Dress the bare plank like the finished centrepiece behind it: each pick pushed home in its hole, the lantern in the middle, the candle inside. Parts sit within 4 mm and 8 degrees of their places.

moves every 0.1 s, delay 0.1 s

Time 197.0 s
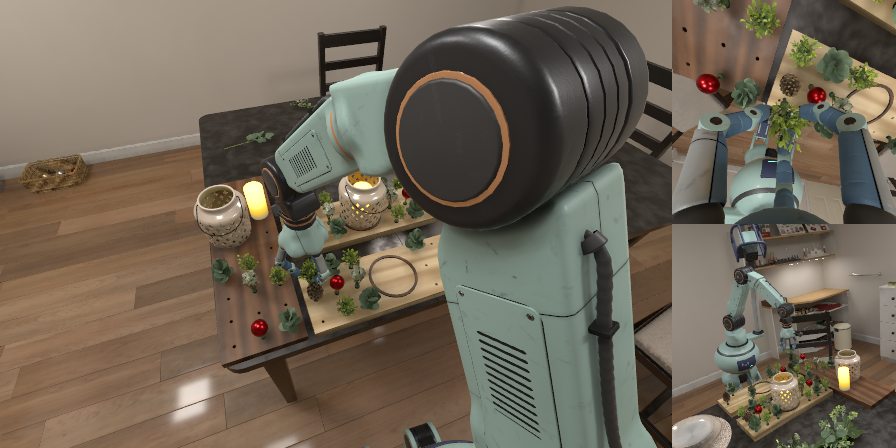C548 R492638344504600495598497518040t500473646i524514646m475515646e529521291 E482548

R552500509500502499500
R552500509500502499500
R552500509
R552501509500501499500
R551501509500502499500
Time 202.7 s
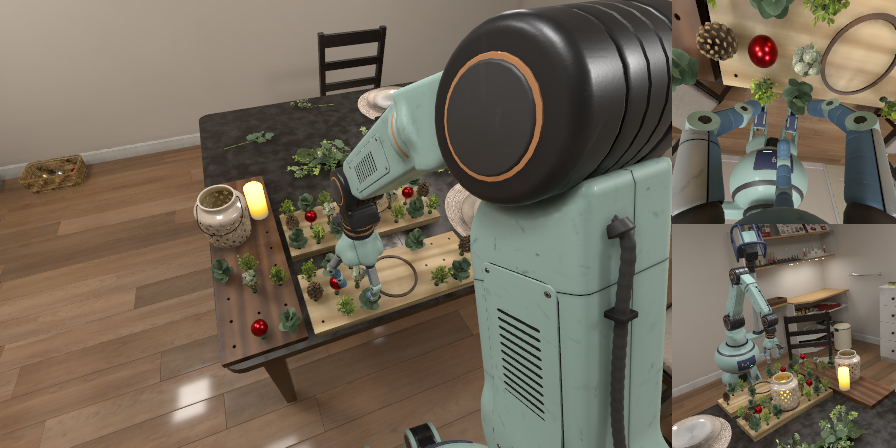C548 R508647339508598484600492498060t500462647i533519646m467519646e531523295 E482548

R450500485498502500500
R450501484498503499500
R450503484498503499500
R456505487498502499500
R464506489497502499500
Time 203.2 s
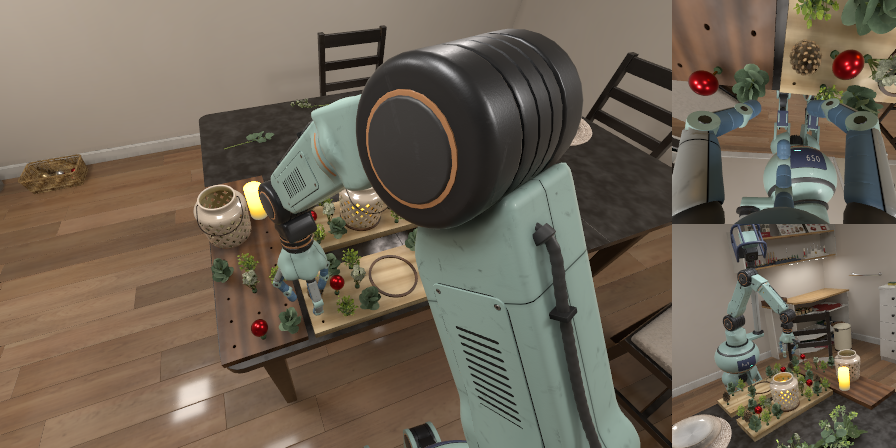C548 R482648330510598480599489494060t500462647i533519646m467519646e519528295 E482548

R475507492498502499500
R484508495498502500500
R491507498499502500500
R496505499
hold
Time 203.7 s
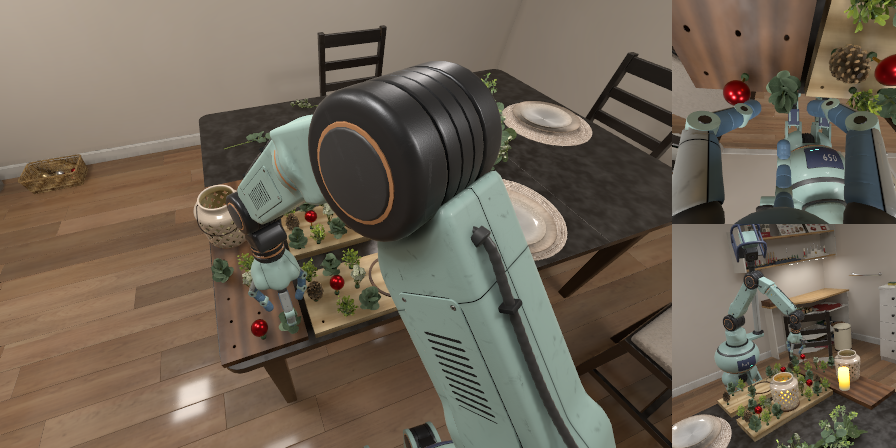C548 R473651327511597477599487491060t500462647i533519646m467519646e513532297 E482548

hold
hold
R501512501
R501524502
R500530502
R500529501
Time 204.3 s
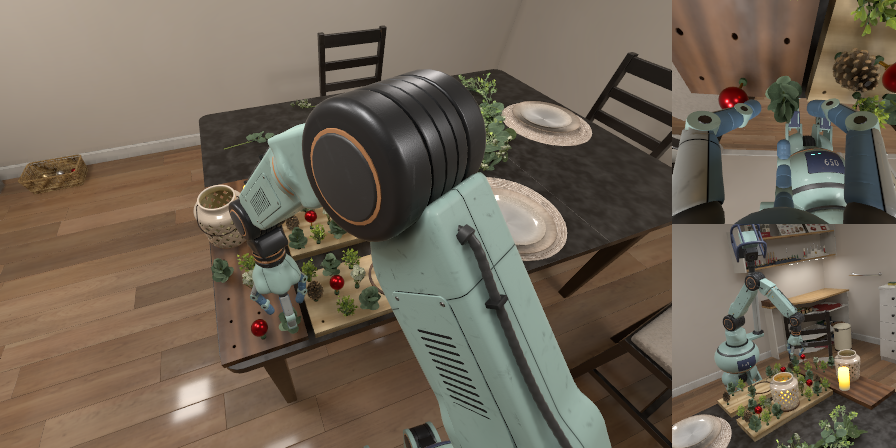C548 R473658327510597477599487491060t500462647i533519646m467519646e510536300 E482548

R500523499
R500515499
R500507500
hold
R500500500
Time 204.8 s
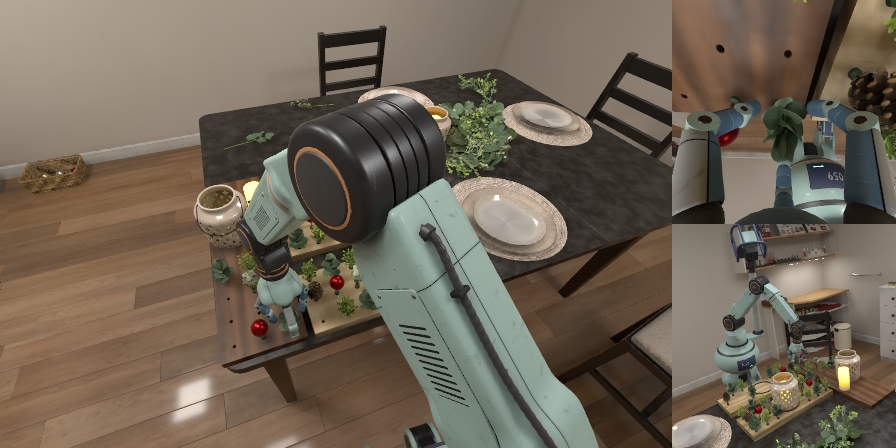C548 R473667327510597477599487491060t500462647i533519646m467519646e508540303 E482548

Rt500505500i496498500m504498500
hold
Rt500505500m504498500
Rt500505500i497498500m504498500
Rt500505500i497498500m504498500
Rt500501500i500499500m501500500
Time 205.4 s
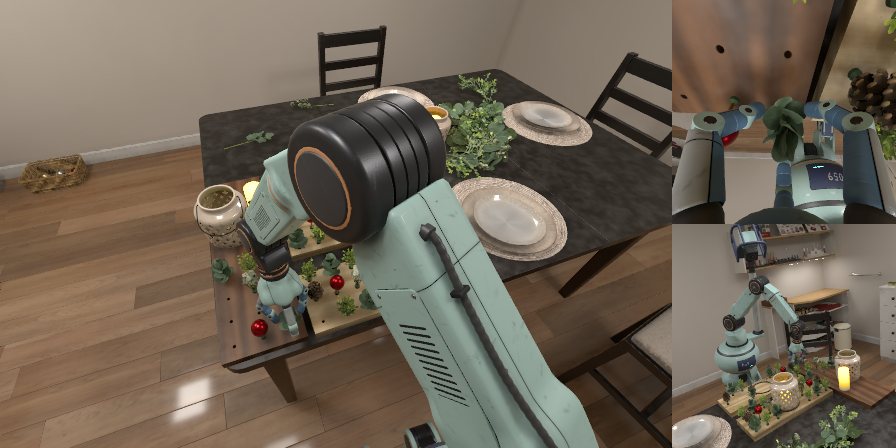C548 R473667327510597477599487491050t500468647i529517646m471517647e508540303 E482548

Rt500505498i494496498m507496497
Rt500510497i487492496m513492495
Rt500513495i483490493m517489493
Ri483491494m516490494
R500499500
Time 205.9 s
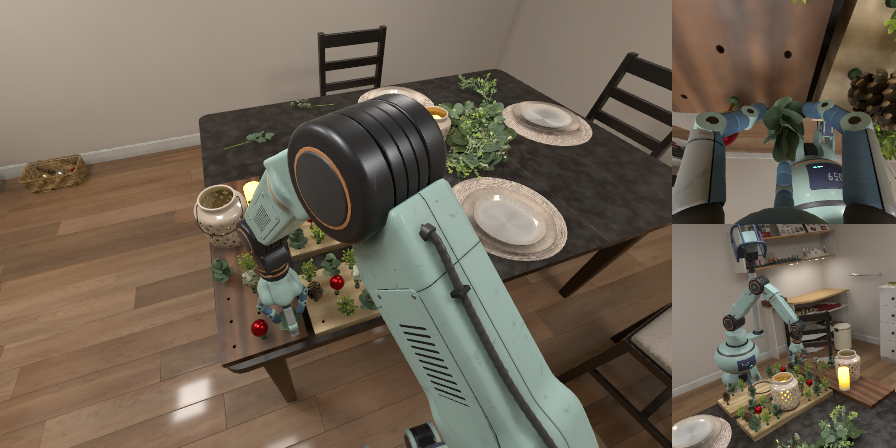C548 R473667327510597478599487491047t500470646i528516646m472516646e508540303 E482548

R500497500i484492494
R500495500
R500493500
R500489500
R500486500
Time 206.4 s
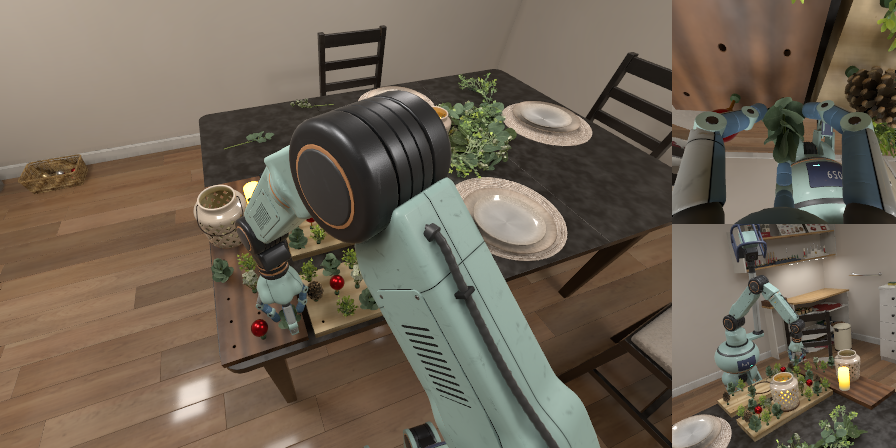C548 R473665327510597478599487491047t500470646i528516646m472516646e509538302 E482548

R501481500500497500500
R505475501499492500500
R513474503499489500500
R524481505500488500500
R532491507500488500500
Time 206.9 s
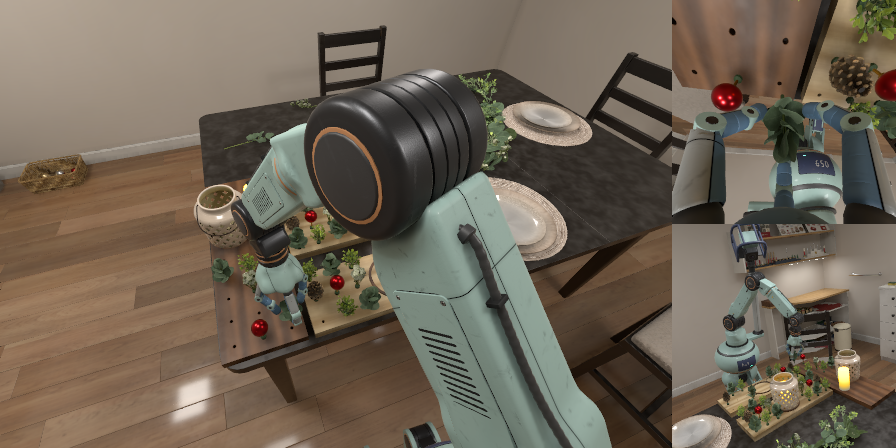C548 R478653328513597479599488503047t500470646i528516646m472516646e515531297 E482548

R534500508500489500500
R529506507500489499500
R518511504500489499500
R510511502500491500500
R503508501500496500500
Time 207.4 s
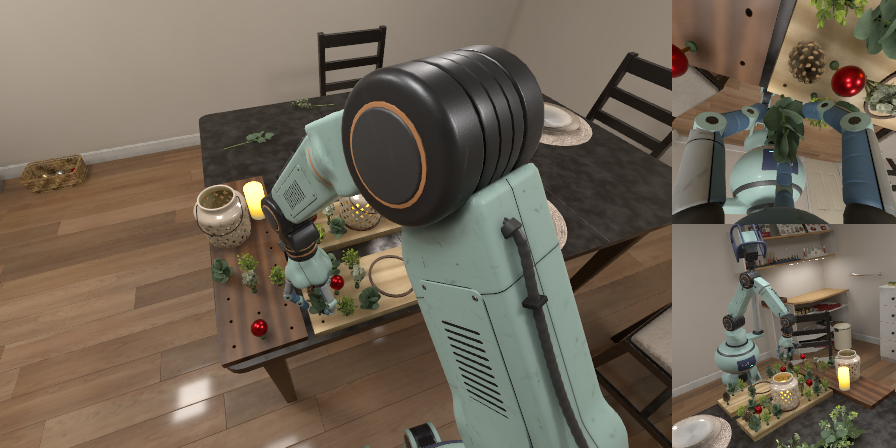C548 R492655332517597482596488524047t500470646i528516646m472516646e519530299 E482548

R501504500
hold
hold
R498507498503500498500
R496513496505500496500
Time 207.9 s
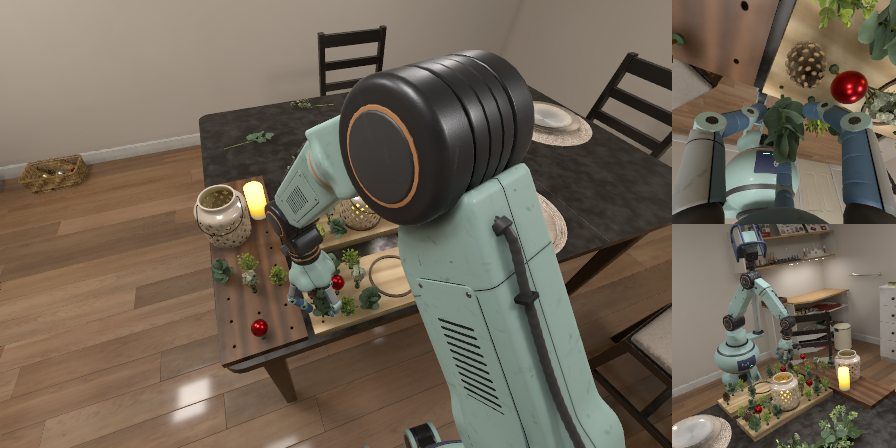C548 R492657332518597483596487525047t500470646i528516646m472516646e517531299 E482548

R497512497503500496500i483493494
R499508499
R500506500
R501505500
R500505500
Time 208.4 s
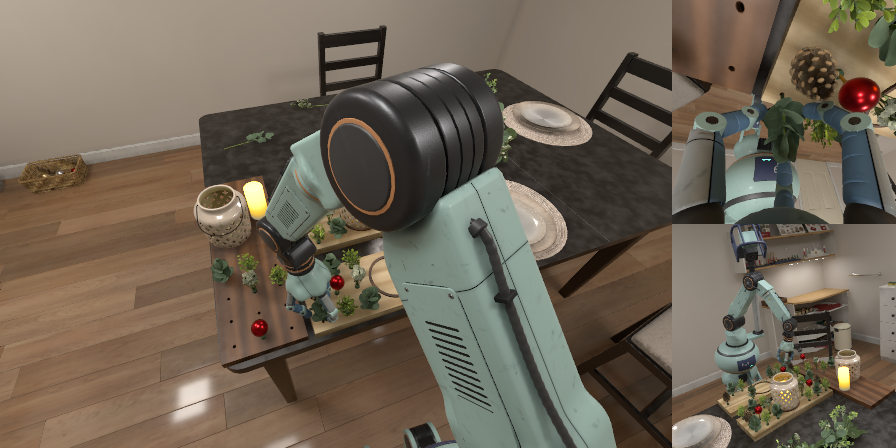C548 R491662331522597486595482525047t500470646i527517646m472516646e514534300 E482548

R500505500
R500506500
R500508500
R500510500
R500511500
